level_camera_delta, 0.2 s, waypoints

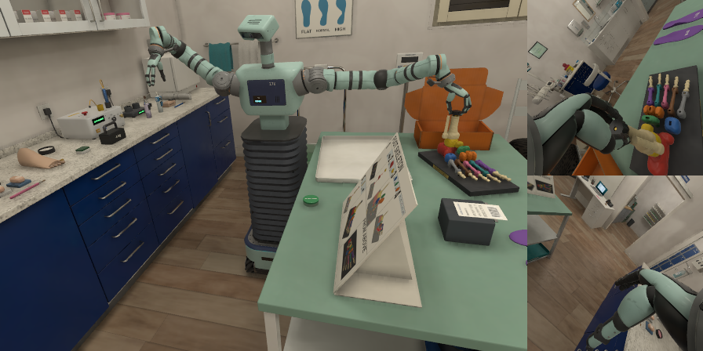R -474 204 1426, 0 100 0, -27 0 -96, 81, tips 13 -10 103, 18 89 104, 3 90 105. L 727 384 1238, 1 100 -1, -83 1 56, 22, tips 13 -23 104, 19 -56 105, 3 -58 105. Base. Camera 600, -3 44 90, 100 8 0

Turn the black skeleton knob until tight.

R500500500t500500500 L500501500500519500483t501467484i498521491m501512496 B500500500
